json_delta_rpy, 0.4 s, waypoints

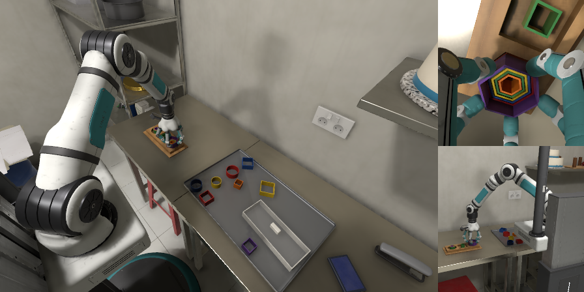R 505 387 854, 0 0 -100, 88 -48 0, 61, tips 0 -38 146, 36 -12 146, 23 31 146, -22 31 147, -36 -12 146. Base. Camera 140 -377 1595, 49 54 -69, 76 -65 3

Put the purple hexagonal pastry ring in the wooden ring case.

{"arm": {"position": {"x": -0.2, "y": -0.1, "z": -10.4}, "grip": 0.29, "thumb": {"thumb_x": 0.0, "thumb_y": 3.9, "thumb_z": -1.3}, "index": {"index_x": -5.9, "index_y": 2.7, "index_z": -1.8}, "middle": {"middle_x": -4.5, "middle_y": -5.7, "middle_z": -2.0}, "ring": {"ring_x": 5.0, "ring_y": -4.3, "ring_z": -1.5}, "little": {"little_x": 5.2, "little_y": 1.8, "little_z": -1.3}}}
